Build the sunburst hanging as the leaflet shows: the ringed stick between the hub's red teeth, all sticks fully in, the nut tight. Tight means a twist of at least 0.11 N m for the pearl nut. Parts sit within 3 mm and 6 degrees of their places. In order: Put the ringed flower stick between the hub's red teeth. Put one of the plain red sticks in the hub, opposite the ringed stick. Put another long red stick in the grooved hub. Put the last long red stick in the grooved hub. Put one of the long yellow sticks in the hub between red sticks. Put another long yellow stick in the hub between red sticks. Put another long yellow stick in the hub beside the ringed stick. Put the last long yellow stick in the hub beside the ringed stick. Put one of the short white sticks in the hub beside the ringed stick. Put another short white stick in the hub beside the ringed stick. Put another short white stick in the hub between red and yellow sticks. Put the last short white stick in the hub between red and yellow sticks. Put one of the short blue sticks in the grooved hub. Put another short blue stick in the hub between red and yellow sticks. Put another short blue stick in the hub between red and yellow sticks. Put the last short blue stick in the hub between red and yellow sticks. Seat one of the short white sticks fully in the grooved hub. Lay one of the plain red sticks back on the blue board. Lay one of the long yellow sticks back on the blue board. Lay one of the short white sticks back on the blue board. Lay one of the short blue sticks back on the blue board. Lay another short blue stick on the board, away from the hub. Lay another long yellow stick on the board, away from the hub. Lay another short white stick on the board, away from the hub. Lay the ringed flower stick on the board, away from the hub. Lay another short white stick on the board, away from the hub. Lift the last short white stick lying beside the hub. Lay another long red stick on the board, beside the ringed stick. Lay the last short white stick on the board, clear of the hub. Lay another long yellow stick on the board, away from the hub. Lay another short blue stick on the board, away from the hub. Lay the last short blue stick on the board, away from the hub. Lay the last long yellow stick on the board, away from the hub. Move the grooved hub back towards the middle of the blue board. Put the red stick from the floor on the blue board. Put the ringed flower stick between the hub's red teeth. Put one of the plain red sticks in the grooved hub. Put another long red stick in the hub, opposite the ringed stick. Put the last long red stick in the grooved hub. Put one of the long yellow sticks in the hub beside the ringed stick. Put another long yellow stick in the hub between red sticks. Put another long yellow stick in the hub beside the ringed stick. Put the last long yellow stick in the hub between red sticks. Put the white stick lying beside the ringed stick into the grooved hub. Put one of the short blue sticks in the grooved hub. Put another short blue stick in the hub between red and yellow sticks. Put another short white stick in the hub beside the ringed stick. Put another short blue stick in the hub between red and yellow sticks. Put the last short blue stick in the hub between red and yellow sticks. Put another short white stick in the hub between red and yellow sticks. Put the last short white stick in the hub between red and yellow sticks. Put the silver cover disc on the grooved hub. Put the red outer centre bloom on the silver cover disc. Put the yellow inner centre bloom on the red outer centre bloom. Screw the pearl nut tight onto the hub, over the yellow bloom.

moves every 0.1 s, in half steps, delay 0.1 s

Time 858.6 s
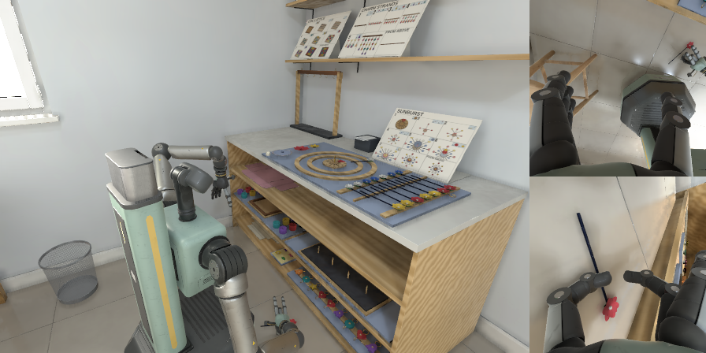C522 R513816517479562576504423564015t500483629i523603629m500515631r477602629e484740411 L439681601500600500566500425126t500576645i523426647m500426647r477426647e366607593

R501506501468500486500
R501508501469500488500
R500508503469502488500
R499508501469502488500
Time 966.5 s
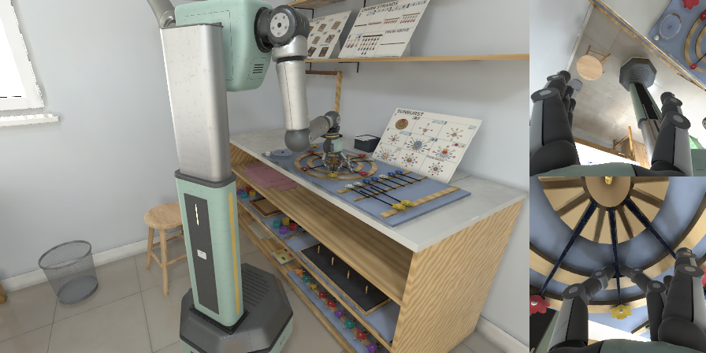C522 R582619561511599496596488474013t500483645i523590639m500514647r477585642e529563485 L445498640500600500585500447126t500576645i523426647m500426647r477426647e377424610

Rt500497500i500513490r500514492
Ri500509493m500502500r500513491
Ri500506495r500509493
Rr500504496
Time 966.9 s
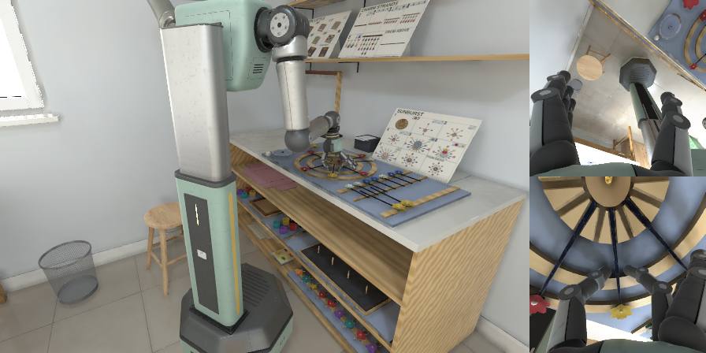C522 R582619561511599496596488474018t500481645i523600631m500517647r477598633e529563485 L445498640500600500585500447126t500576645i523426647m500426647r477426647e377424610

Rr500504496
Ri500501499
R499496498
R499488498
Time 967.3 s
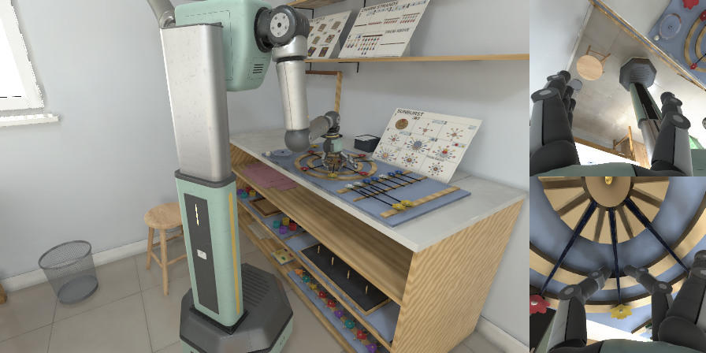C522 R582618561511599496596488474018t500481645i523602629m500517647r477602629e530563485 L445498640500600500585500447126t500576645i523426647m500426647r477426647e377424610

R501480497
R504472491500498500500e515496495
R507468479500494500500
R514470453500486500500
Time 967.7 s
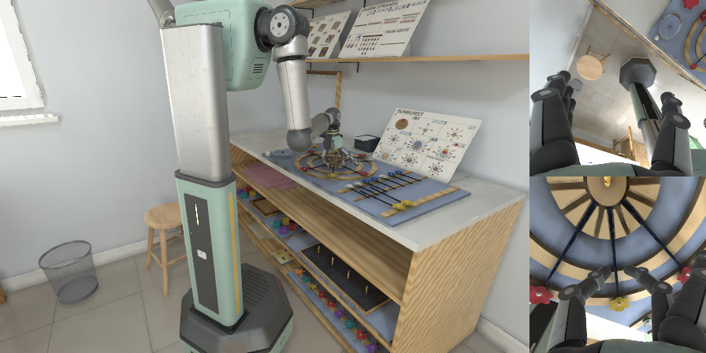C522 R583612558511599497597488477018t500481645i523602629m500517647r477602629e531563483 L445498640500600500585500447126t500576645i523426647m500426647r477426647e377424610

R522476424500478500500
R530484398500470500500
R536492384500464500500
R540496375500462500500
